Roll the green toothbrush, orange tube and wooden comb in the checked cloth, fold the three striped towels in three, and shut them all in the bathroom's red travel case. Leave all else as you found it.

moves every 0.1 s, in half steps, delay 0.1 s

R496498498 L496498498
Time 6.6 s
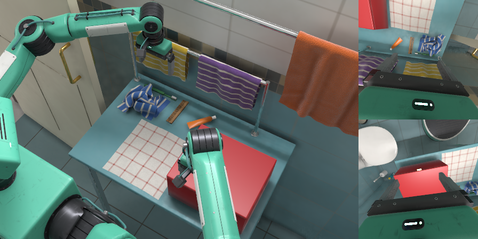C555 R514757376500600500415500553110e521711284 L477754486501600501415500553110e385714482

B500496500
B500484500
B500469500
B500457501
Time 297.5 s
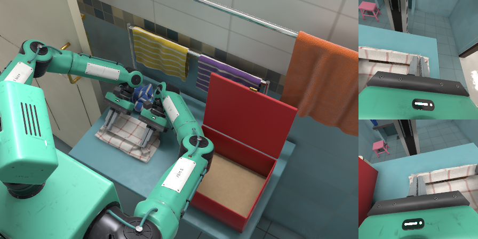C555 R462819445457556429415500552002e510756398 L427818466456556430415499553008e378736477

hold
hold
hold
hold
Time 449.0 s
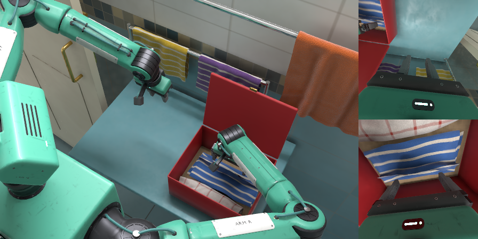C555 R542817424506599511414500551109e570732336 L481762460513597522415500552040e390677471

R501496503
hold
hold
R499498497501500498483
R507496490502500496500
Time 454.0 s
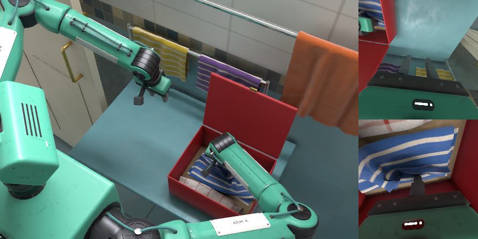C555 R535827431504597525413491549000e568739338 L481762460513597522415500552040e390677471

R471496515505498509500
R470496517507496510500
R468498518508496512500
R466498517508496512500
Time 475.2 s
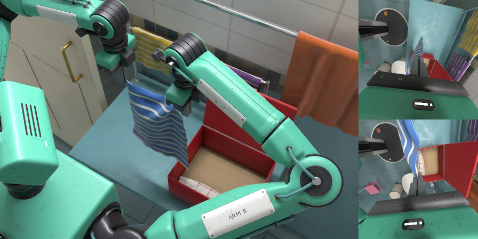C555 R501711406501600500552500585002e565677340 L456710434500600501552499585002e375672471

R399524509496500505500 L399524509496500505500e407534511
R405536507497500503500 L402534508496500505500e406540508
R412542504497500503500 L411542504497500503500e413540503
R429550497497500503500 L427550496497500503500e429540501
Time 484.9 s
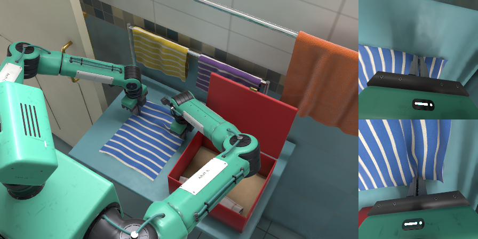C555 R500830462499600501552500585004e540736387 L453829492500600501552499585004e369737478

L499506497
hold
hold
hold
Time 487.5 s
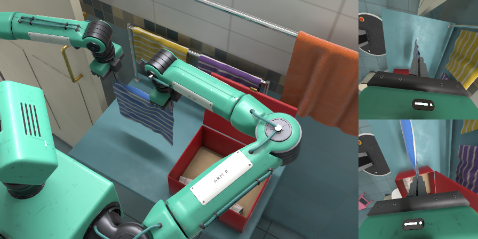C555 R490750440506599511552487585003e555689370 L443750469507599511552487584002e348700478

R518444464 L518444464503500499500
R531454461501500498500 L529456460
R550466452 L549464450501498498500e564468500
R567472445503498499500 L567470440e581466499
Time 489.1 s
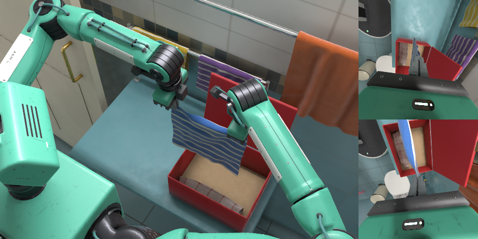C555 R545733399509599514549483586003e573695306 L496732426508599514549484586002e412682465

R544554470 L544556470
R525568483 L523570482e531532490
R507576494 L505576494
R496578498 L496578498
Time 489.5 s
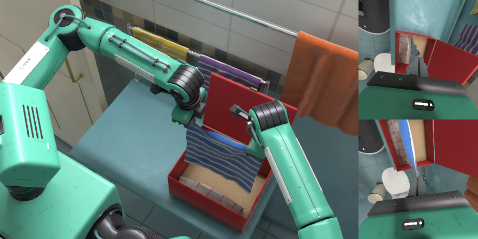C555 R556744392508599514549484586003e572702295 L507744420508599514549484586002e423688460

R496576500 L494578499
R498570499 L496572498
R499556497e501510498 L496556498
R496538498e501504503 L496538498
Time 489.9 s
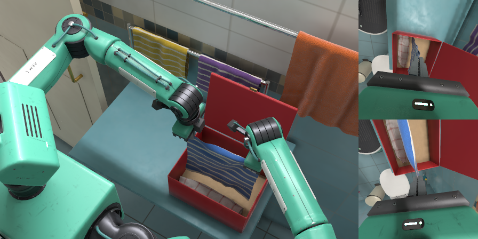C555 R556761392509599514549484586003e572707294 L507761420508599514549484586002e425697461

R495518498 L496518498
hold
hold
hold
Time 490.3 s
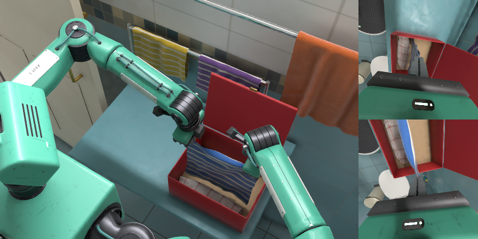C555 R556767392509599514549483586003e572708294 L507766419508599514549484586002e425700461

hold
R497496501 L496498500
R495496502 L493498501
hold
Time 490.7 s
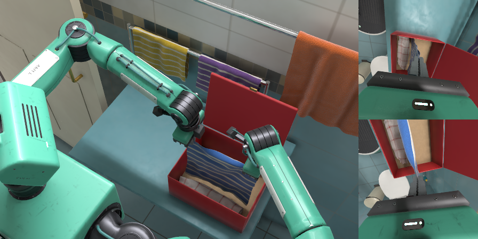C555 R556767392509599514549483586003e572708294 L507766419508599514549484586002e425700462

hold
hold
hold
hold
hold
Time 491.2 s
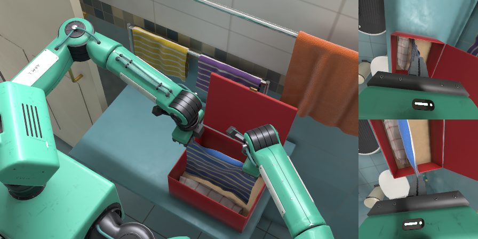C555 R555767392509599514549483586003e572708294 L507766420508599514549484586002e425700462

hold
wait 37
R498510499503500499500 L497508501503500497500
R499524502503500497500 L499522502
R502536505506500496500 L504532506506500496500
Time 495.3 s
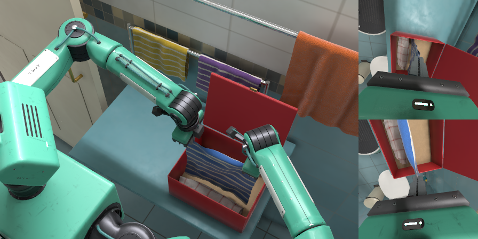C555 R555768392509599515549483585003e572708294 L507767420509598515549483585002e425700462

R504540511506498496500 L507536514507500494500e509512495
R510536522506498496500 L511534525507500494500
R516528532506500496500 L516528532506500496500
R519526535506500496500 L519528535506500496500
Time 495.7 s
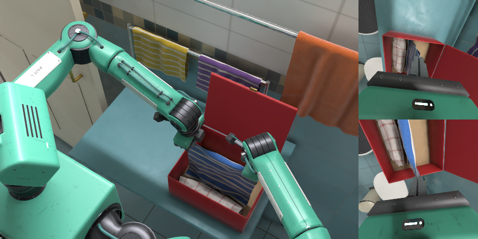C555 R557776395511598518548478585003e573710295 L509775423512597519548477585002e426703461

R519530535507500494500 L519530535506500496500
R520530533509500495500e503500528 L518532532507500494500
R516530532509500495500e505504528 L517530530507500494500
R516530532509500495500 L517530530507500494500
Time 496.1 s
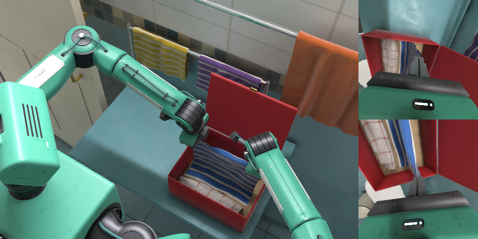C555 R562783403514596523547473584003e574711301 L514782431514596523548473583002e427707461

R516532532509500495500 L516532532509500495500
R518532532507500494500 L516534532509500495500
R517530530507500494500 L516532532507500494500
R514526528506500496500 L515528529504500495500
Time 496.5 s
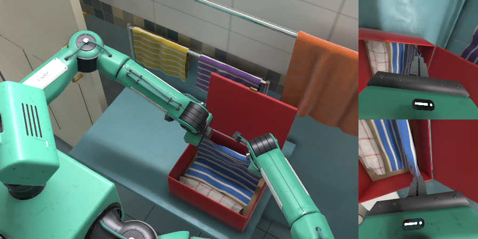C555 R566790410517594528546467582003e574714306 L518789438517594529547467582002e428711460

R513522525506500496500 L513522525504500495500
R510516518 L510516518
R506510511503500497500 L504510511503500497500e510504493
L502504505
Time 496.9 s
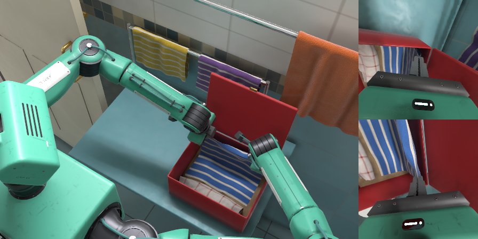C555 R570796416519593531545463581003e574716311 L521795443520593531546463581002e429715460

R497498501
R498496499
hold
hold
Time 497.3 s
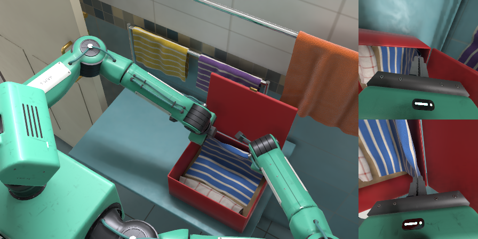C555 R570797416520593532545462581003e574717311 L522796444520592532546462580002e430714459

hold
hold
hold
hold
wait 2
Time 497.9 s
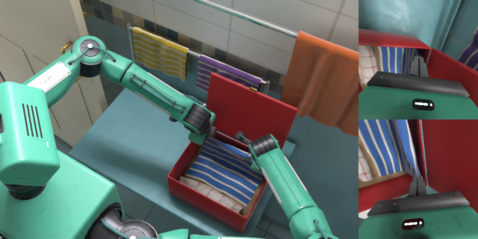C555 R570797416520593532545462581003e574717311 L522796444520593532546462580002e430714459

hold
hold
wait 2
R496508498498502499500e501498513 L496508498
R496518498496502498500 L495518498499500502500
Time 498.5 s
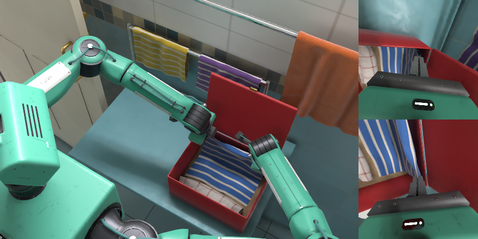C555 R570797416520593532545462581003e574717311 L522796444520593532546462580002e430714459

R495526498495502498500 L493528497
R494532493495504496500 L492532494497498501500
R492532490494504495500 L490534489497498501500
R489530486494504495500 L490530484
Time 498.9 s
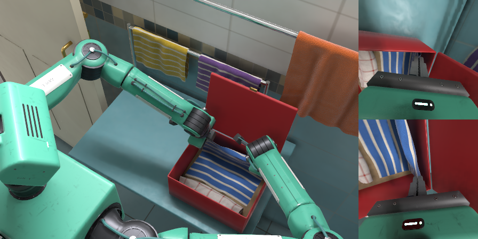C555 R570803416522593529546464581003e574718314 L521802443519593531546464581002e430718459

R485528480494504493500 L487526481
R483526475495504491500 L482526477499500502500
R481524474493504490500 L479526473
R480524471493504492500 L480524471e505512494
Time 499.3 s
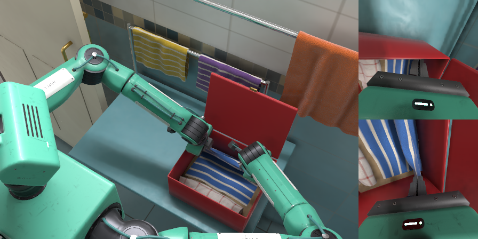C555 R567810412527593524547465581003e574721316 L519809439518594530546465582002e430722458

R478524470494502493500 L480524471498500499500e504508495
R480524471494502493500 L481524469e502514496
R482524472494502493500 L480524471
R481524474496504494500 L481524474
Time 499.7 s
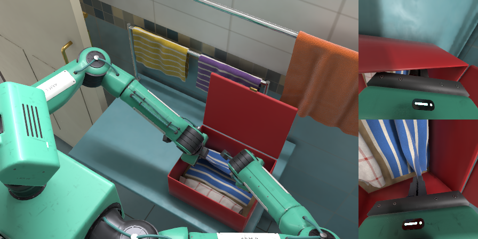C555 R563815406533593519547467582003e574723317 L515815433518594529546466582002e431725457

R481526474496504494500 L483524475
R481524474496502494500 L483524475
R484522477496502494500 L484522477
R487518481498502495500e500504511 L485518480
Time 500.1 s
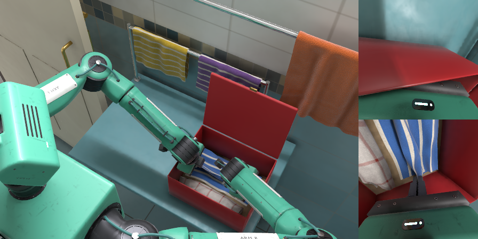C555 R560821400537592515547467582003e574726317 L512820428518594529546466582002e431729456

R488514483e499504508 L488514483
R490508489499500497500 L492510490
L494504493
hold
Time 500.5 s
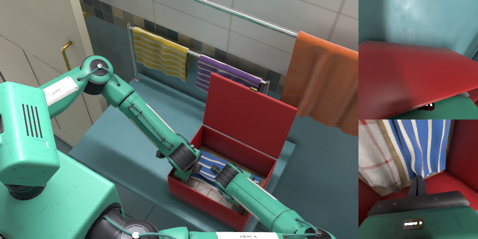C555 R558825397540591514547467582003e573727318 L509824424518594529546466582002e432731456

R498498499
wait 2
R497498497
R495498496 L496498498
R495498496
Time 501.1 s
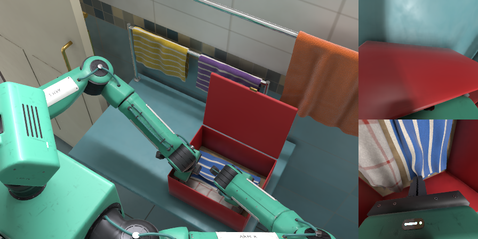C555 R557825396540591513547467582003e573728318 L509824424518594529546466582002e432731455

R496500494 L496498498
R494500493 L496500498500502500500
L495500496
hold
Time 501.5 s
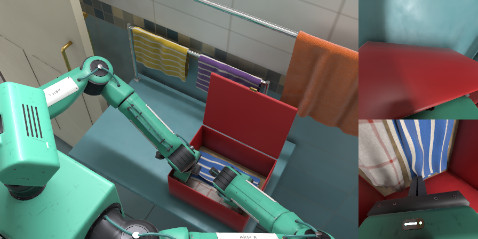C555 R557825395540591513547467582003e573728318 L509824424518594529547466582002e432731456

R496498498
hold
hold
R498498499501500498510 L498498499501500498510
R498498499501500498509 L498498499501500498509
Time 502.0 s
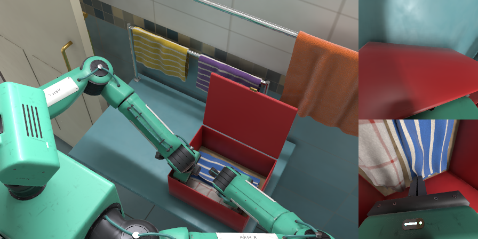C555 R557825395540590513547467582003e573728318 L509824423518594529547466582002e432732455

hold
hold
R498496499500500500511 L497498501500500500511
hold
hold
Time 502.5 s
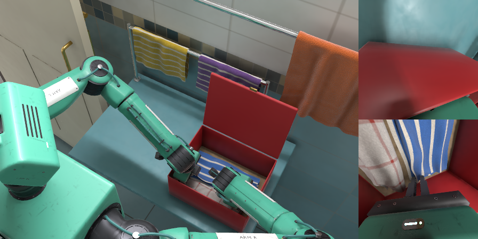C555 R557825395541590514547467582018e573728318 L509824423518594529547466581021e432732456

hold
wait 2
R495490498 L496488494500500500503
R489478495497500501504 L493478490498500499500
R483460494495500502500 L492460488496500500500e499474506
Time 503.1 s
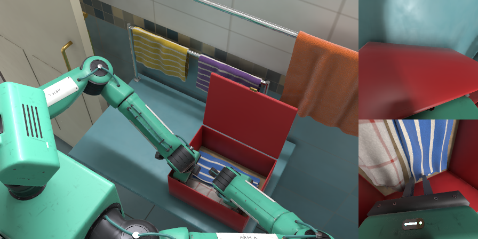C555 R557825395541590514547467582023e573728317 L509824423518594529547466582025e432731456

R478448495495500502500 L491446487494498504500
R478442499496498505500 L492440488493500506500
R480442500496498509500 L493442492493500506503
R481442503497498512500 L495442498493500506500
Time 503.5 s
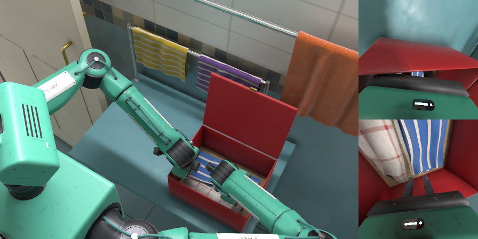C555 R553815394538592511547471583027e574724316 L507814420516595525547470583025e431725458

R482442505499498513503 L494442499491500505500
R481442507499498513500 L491442500491500505500
R481440507499496513500e503472488 L488444501494500504500e486468511
R484442506499496513500e500472491 L490444502497500503500e491466511
